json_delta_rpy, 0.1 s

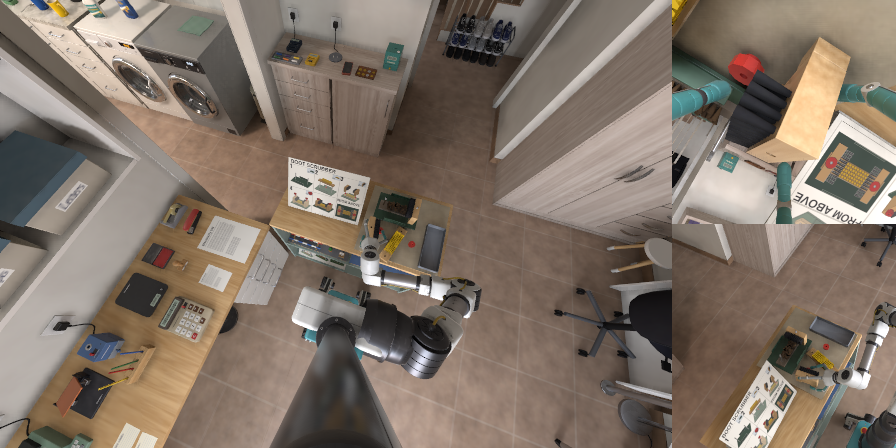R 466 -22 66, 74 11 -67, -15 99 0, 102, tips 0 -62 199, 47 28 199, -47 28 199. Base. Camera 27 12 1186, 34 13 -93, 34 -94 0

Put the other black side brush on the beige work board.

{"arm": {"position": {"x": -2.2, "y": -0.6, "z": 5.1}, "grip": 0.57, "thumb": {"thumb_x": 0.0, "thumb_y": 2.2, "thumb_z": 0.1}, "index": {"index_x": 1.8, "index_y": 0.7, "index_z": -0.2}, "middle": {"middle_x": -1.9, "middle_y": 0.6, "middle_z": -0.2}}}
